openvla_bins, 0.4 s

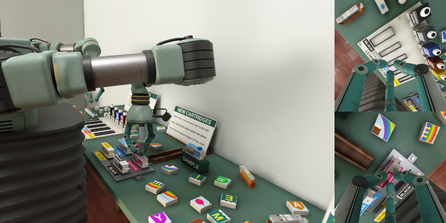R -89 125 789, -2 99 12, -74 7 -67, 17, tips 0 -16 146, 14 8 146, -15 9 146. L -359 -59 1155, -5 96 26, 83 -10 54, 17, tips 0 16 147, 14 -8 147, -14 -9 146. Base. Camera 390, 5 -96 -26

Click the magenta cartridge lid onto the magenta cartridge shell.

128 128 128 148 149 136 10 128 132 128 125 126 128 132 126 128 128 128 128 128 128 128 31 128 128 128 128 128 128 128 128 128 128 128 128
